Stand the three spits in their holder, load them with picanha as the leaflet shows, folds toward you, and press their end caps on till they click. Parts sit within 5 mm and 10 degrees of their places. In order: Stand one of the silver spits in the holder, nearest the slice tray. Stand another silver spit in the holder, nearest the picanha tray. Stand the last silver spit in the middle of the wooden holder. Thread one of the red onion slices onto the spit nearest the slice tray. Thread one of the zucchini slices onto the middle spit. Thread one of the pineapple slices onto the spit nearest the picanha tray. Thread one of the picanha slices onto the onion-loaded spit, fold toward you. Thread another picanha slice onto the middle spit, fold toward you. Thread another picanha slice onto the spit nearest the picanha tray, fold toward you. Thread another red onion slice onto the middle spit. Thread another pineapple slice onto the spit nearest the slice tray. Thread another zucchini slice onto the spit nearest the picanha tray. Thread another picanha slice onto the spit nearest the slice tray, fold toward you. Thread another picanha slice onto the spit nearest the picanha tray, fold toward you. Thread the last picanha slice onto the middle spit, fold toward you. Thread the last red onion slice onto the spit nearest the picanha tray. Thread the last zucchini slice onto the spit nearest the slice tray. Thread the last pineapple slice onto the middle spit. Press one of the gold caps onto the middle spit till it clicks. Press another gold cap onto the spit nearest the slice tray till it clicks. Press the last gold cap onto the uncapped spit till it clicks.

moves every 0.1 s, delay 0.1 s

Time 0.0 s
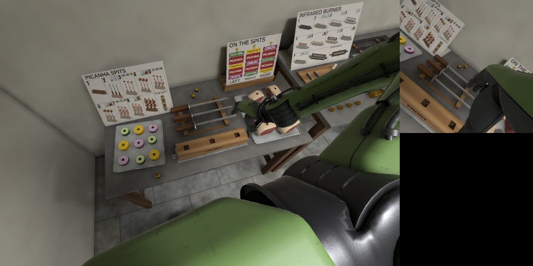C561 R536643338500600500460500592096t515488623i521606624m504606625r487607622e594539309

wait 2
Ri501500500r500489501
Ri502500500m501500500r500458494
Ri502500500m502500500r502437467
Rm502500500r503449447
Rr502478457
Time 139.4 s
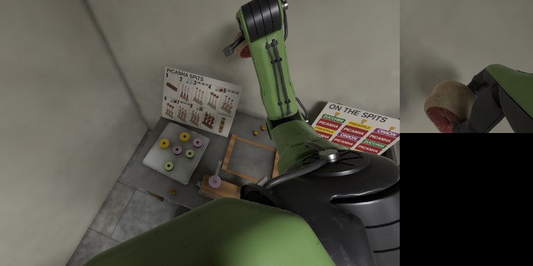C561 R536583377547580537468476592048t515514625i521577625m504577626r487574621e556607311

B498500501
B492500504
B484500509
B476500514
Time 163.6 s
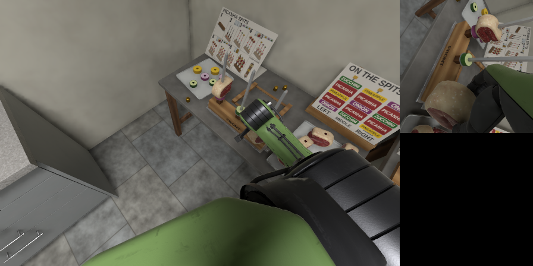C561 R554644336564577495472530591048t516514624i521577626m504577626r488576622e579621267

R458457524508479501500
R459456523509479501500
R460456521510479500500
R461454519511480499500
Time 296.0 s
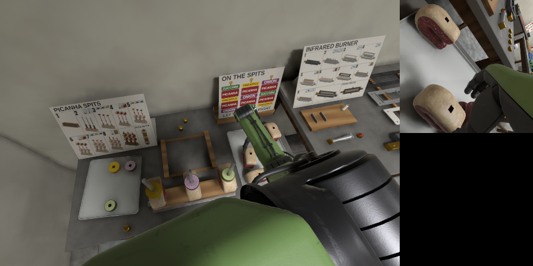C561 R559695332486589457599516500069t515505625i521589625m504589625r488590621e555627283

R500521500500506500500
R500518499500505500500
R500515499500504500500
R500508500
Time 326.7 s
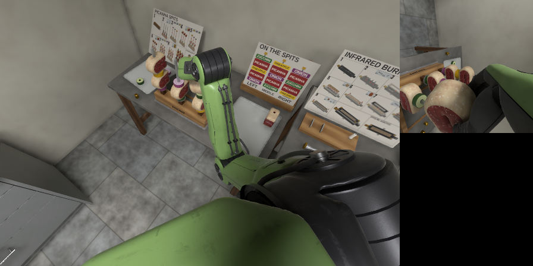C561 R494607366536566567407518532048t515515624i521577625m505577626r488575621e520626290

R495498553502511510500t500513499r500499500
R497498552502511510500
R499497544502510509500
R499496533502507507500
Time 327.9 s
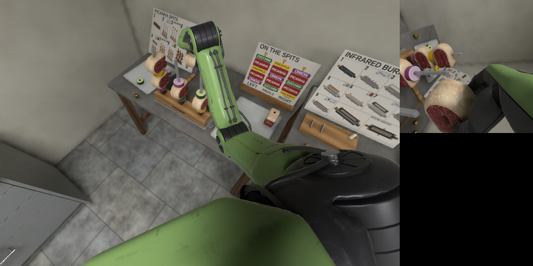C561 R492607397536571560415498553048t516515625i521577625m505577626r488575621e521615305

hold
hold
R506501495498502500500
R512503492497503499500
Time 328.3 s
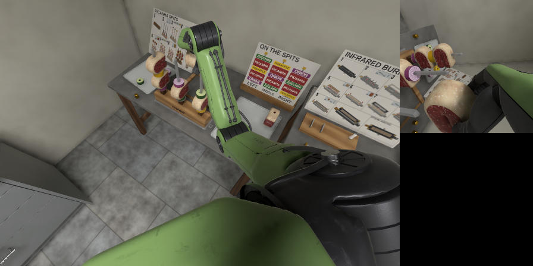C561 R493607397536571560416498554047t516514625i521577625m504577626r488575621e521615305

R511506493497503499500
R506509496
R501511498
R500511499
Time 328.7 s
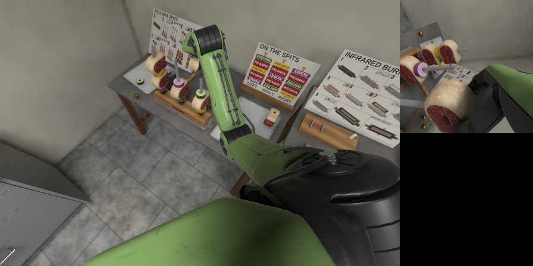C561 R496611394539573556417501556047t516514625i521577625m504577625r488575621e523617304

R499510499
R500510499
R500505499
Rt497513498m501495499
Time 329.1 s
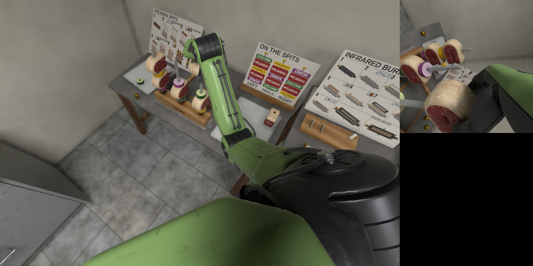C561 R496616394539573556417501556047t516514625i521577625m504577625r488575621e525619302

hold
hold
R499512499500499500500
R499526499
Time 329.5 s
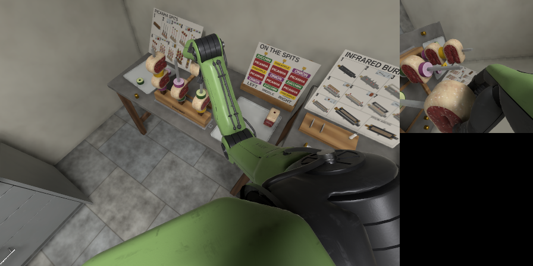C561 R496617395539573556417501556048t515514625i521577625m505577626r488575621e525619302

R500535499500499500500
R500536499
R500537498500499500500
R500536498
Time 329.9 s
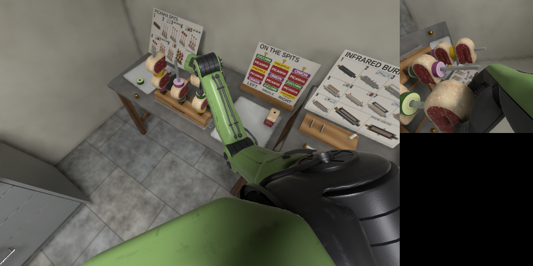C561 R496633394538573556417501555048t515514625i521577625m505577626r488575621e527623296

R500532499500499500500
R500526499
R499515499
hold
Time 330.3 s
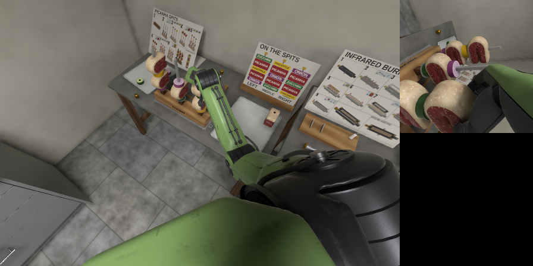C561 R496646394537574556416501554048t515514625i521577625m505577626r488575621e528626291

Rt500513498
R500498499
hold
hold
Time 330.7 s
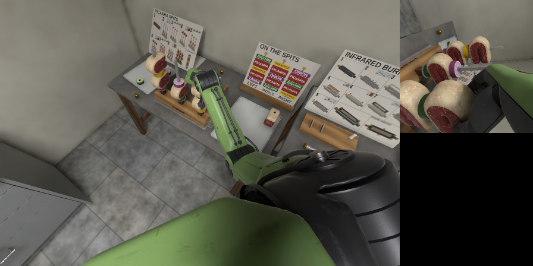C561 R496647394537574557416501554048t516514624i521577625m505577626r488575621e528626291

hold
R501498499
hold
R500498499
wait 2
R500499499t499507499i500496499m500497499
Rt500499500i500499500m500499500r500499500
R500498499t500499500i500502500m500502500r500502500
Rt500498500i500503500m500503500r500504500
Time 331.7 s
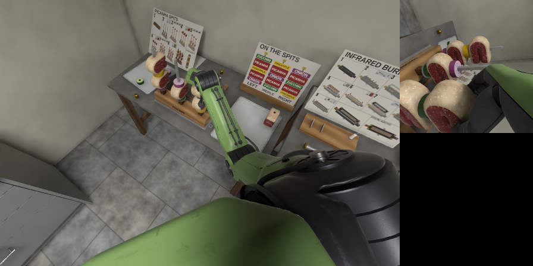C561 R496646395537574557416501554050t516512625i522577625m505577626r488575621e528626291

Rt499497500i500504500m500504500r500505500
Rt499493500i500508500m500508500r500510500
Rt499492500i500509500m500510500r500511500
Rt499495500
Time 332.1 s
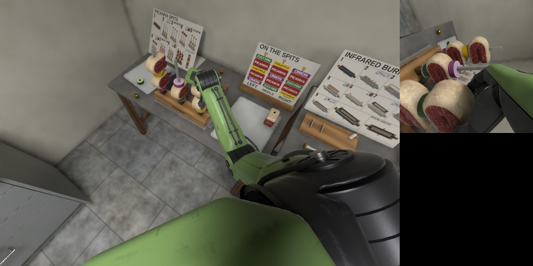C561 R496646395537573557416501554062t516508625i522584626m505584626r488583621e528626292

Ri499503500
hold
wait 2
R500493500
R500480500501500499500
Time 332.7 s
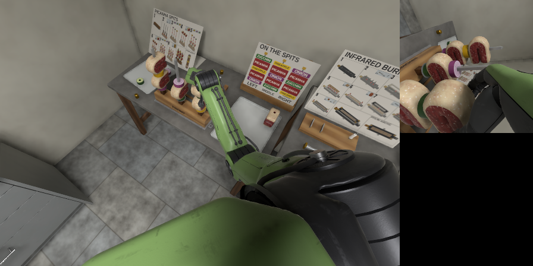C561 R496646395537573557416501554071t515504625i521589626m505590626r488589621e528626291

R504470503500502500500
R511467507498506501500
R524468512495512503500
R541470517492519504500
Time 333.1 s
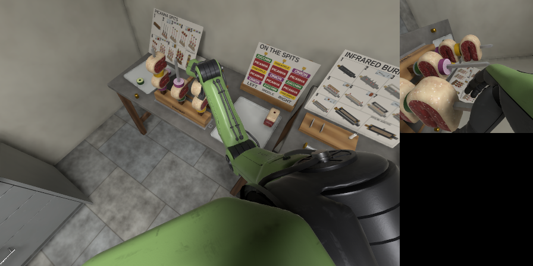C561 R499635396539574555418501557071t515504625i521589626m505590626r488589621e529623296

R554473517490525505500
R559474514490528506500
R560473510491529506500
R560472507493529506500
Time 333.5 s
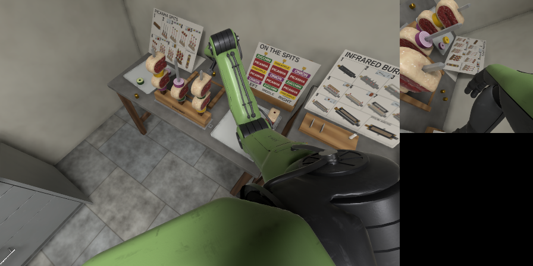C561 R520623402548583529442505581071t515504625i521589626m505590626r488589621e537613309

R561471503494530506500
R561471500495531506500
R561470498497532507500
R561469496499533507500
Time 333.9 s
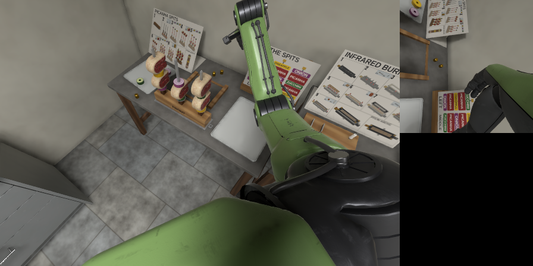C561 R546611403545589498483510598071t515504625i521589626m505590626r488589621e548600319

R560468493501533507500
R559468490502533507500
R558467487503533508500
R557467486504533508500
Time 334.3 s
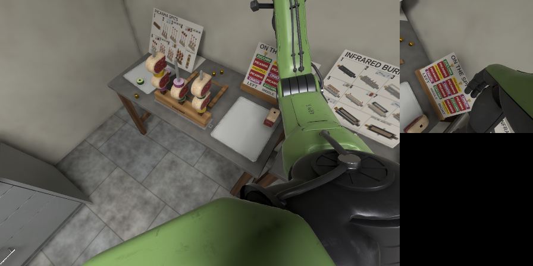C561 R571598399528594480532511594071t515504625i521589626m505590626r488589621e559586324

R552471485505530507500
R542477486505524505500
R527484490504516503500
R511493496502507501500
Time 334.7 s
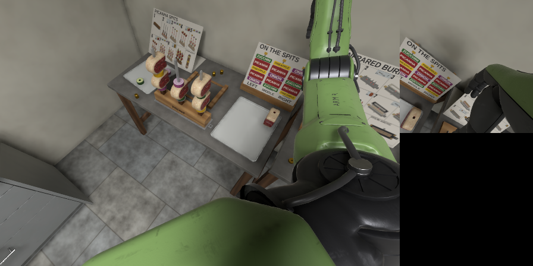C561 R593585394507597478568511572071t515504625i521589626m505590626r488589621e570574324

R501499499
hold
hold
hold
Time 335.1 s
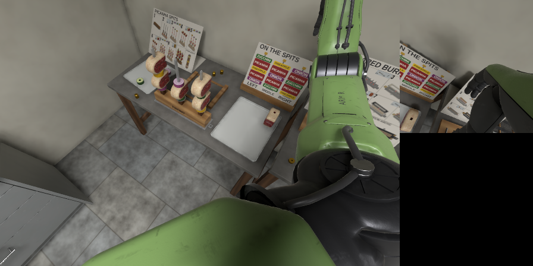C561 R596583393505598479573511568071t515504625i521589626m505590626r488589621e572572324

hold
R499501500
hold
hold
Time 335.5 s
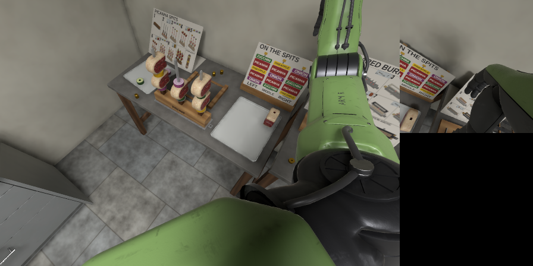C561 R595584393505598479572511568071t515504625i521589626m505590626r488589621e571573324

hold
hold
B502500502
B508500506
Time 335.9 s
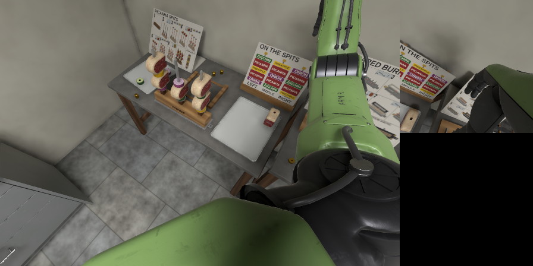C561 R595584393505598479572511568071t515504625i521589626m505590626r488589621e571573324

B517500513
B526500520
B535501526
B543501532
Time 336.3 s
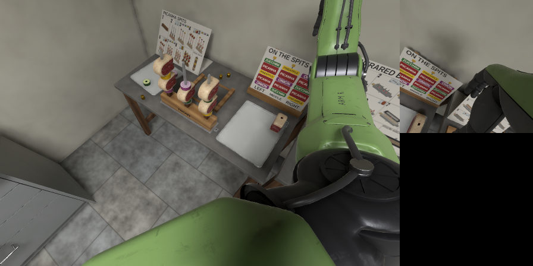C561 R595584393505598480572511568071t515504625i521589626m505590626r488589621e573573322

R497501502 B550502536
B555502540
B560502544
B565503547
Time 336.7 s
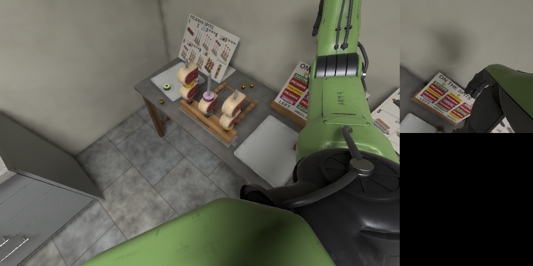C561 R595584393505598479572511568071t515504625i521589626m505590626r488589621e574573320

R498500501 B568503551
B569503551
B569503551
B568503551
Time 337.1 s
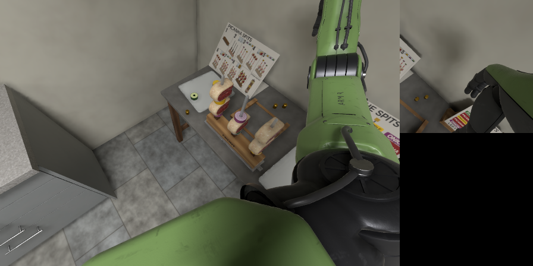C561 R595584393505598479572511568071t515504625i521589626m505590626r488589621e575573318

B566503550
B563503547
B559503543
B554503539
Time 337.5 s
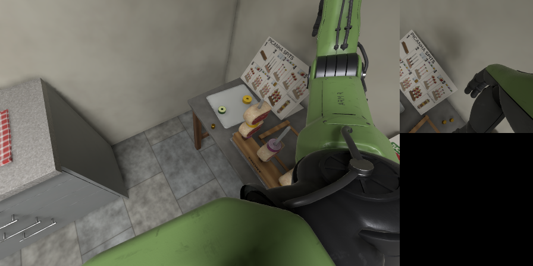C561 R595584393505598479572511568071t515504625i521589626m505590626r488589621e574573319

B547502534
B539502527
R502497497 B532501522
B523501516
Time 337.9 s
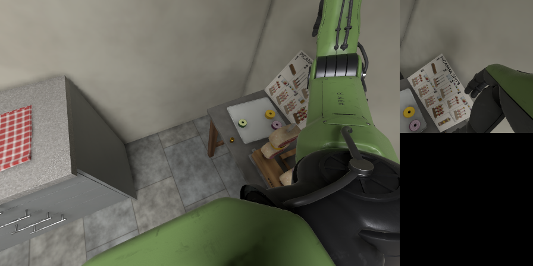C561 R595584393505598479572511568071t515504625i521589626m505590626r488589621e573573320

R502498497 B514501510
R502499497 B506501504
B501501497
B499501488
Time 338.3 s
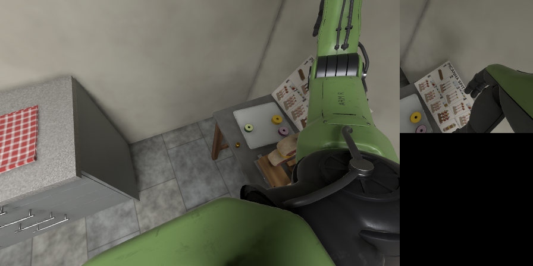C561 R596584392505598479572511568071t515504625i521589626m505590626r488589621e572573323

B500501478
B500501467
R501500501 B500501457
B500501449
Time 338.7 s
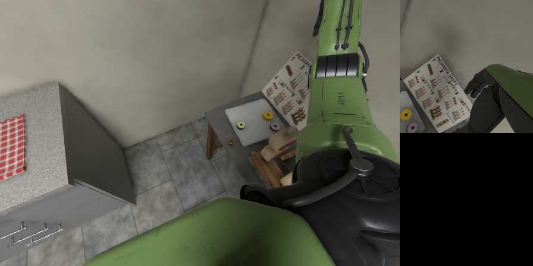C561 R596584393505598479572511568071t515504625i521589626m505590626r488589621e570573325

B500501442
B500501435
R500500499 B501501430
B501501426
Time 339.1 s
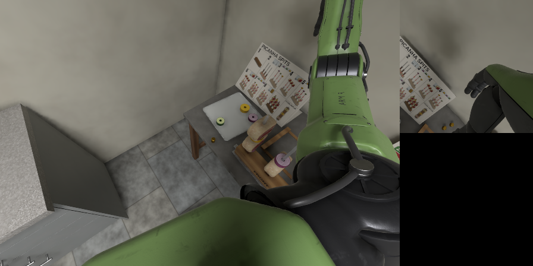C561 R596584393505598479572511568071t515504625i521589626m505590626r488589621e569573325

R500500500 B500501422
B500501420
B501501420
B501501421
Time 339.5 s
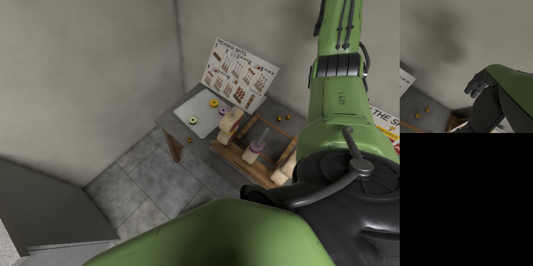C561 R596584393505598479572511568071t515504625i521589626m505590626r488589621e568573326

B501501422
B501501426
B501501430
B501501436
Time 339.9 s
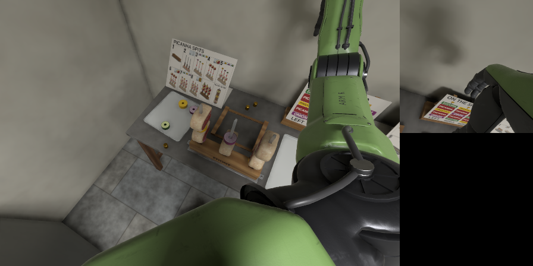C561 R596584393505598479572511568071t515504625i521589626m505590626r488589621e569572325

B501501443
B500501450
R498500500 B500501458
B501501468
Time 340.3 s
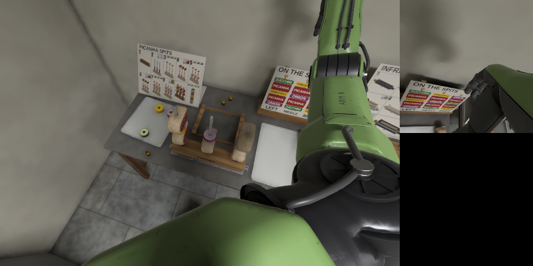C561 R596584393505598479572511568071t515504625i521589626m505590626r488589621e570572325

R498500500 B501501478
B501501487
R497500500
R498500500
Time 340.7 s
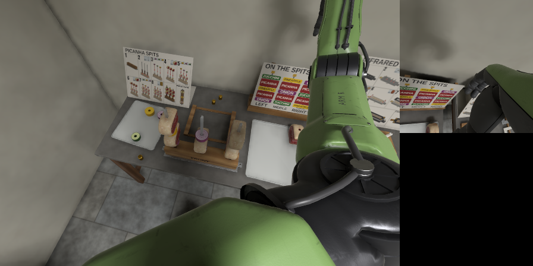C561 R596584393505598479572511568071t515504625i521589626m505590626r488589621e571573324

hold
hold
hold
R500501500 B500500500
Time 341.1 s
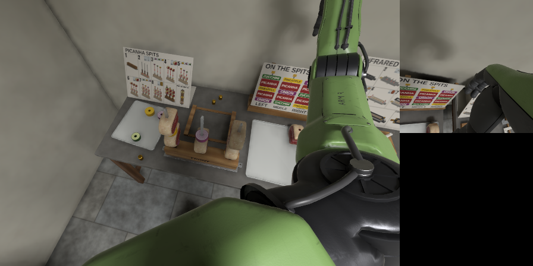C561 R595584393505598479572511568071t515504625i521589626m505590626r488589621e571573324

R499503500e500504500
R499508500e500508500
R500513500e500514500
R500517500e500518500
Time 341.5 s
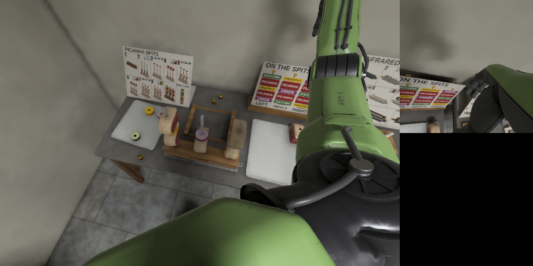C561 R595584393505598479572511568071t515504625i521589626m505590626r488589621e571572324

R500521499e500521500
R500525499e500524499
R500526499e500524499
R500524500e500523500
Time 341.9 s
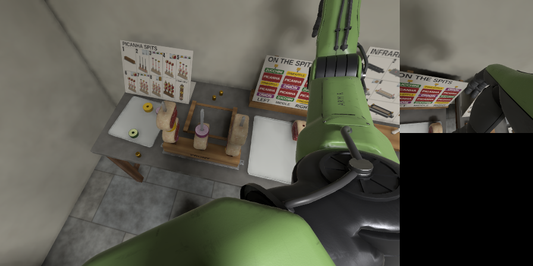C561 R595585393505598479573511568071t515504625i521589626m505590626r488589621e571572324

R500523500e500522500
R499522499e500522500
R499522499e500522500
R500523499e500523500
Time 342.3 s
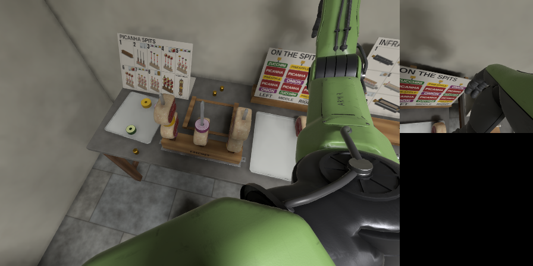C561 R595585393505598479573511568071t515504625i521589626m505590626r488589621e571572323

R500523499e500522500
R500522499e500522500
R500522500e500522500
R500522500e500522500
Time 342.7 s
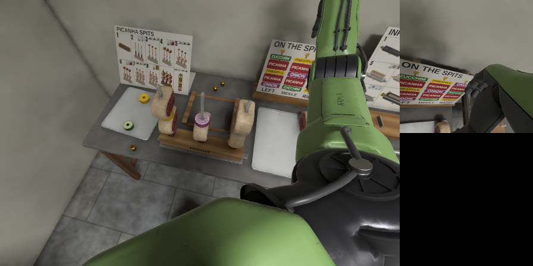C561 R595585393505598479573511568071t515504625i521589626m505590626r488589621e571572323

R500521499e500522500
R500522499e500522500
R500523499e500523500
R500523499e500523500
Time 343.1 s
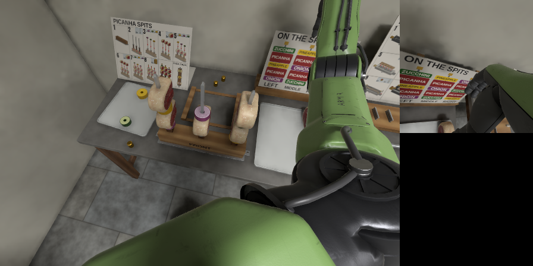C561 R595585393505598479573511568071t515504625i521589626m505590626r488589621e571572324

R500523500e500522500
R500522500e500522500
R499522499e500522500
R499521499e500522500
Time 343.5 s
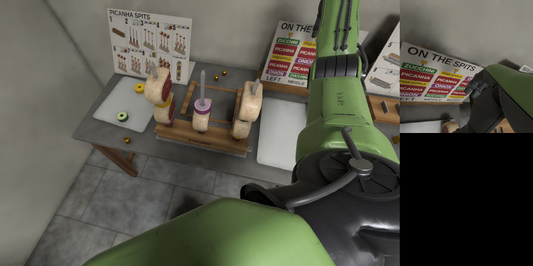C561 R595585393505598479573511568071t515504625i521589626m505590626r488589621e571572323

R500517499e500520501
R500512500e500515501
R500507500e500508500
hold
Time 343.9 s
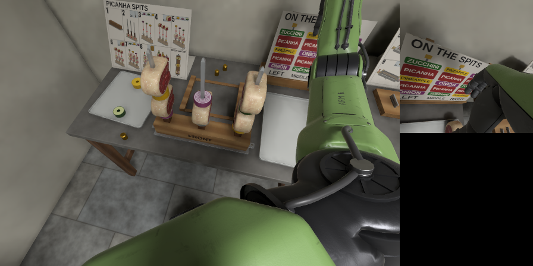C561 R595584393505598479572511568071t515504625i521589626m505590626r488589621e571572324

hold
hold
hold
R506512495498506501500
R514524489496512502500
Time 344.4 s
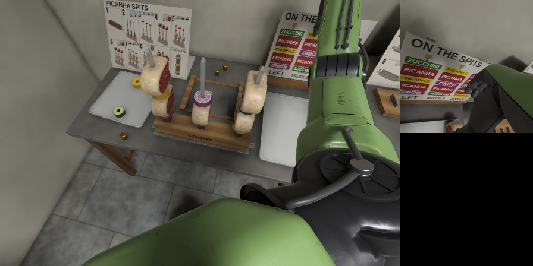C561 R596584393505598479573511567071t515504625i521589626m505590626r488589621e571573324

R523535482494519501500
R528543475492524501500
R530547471492527500500
R530547469493527497500
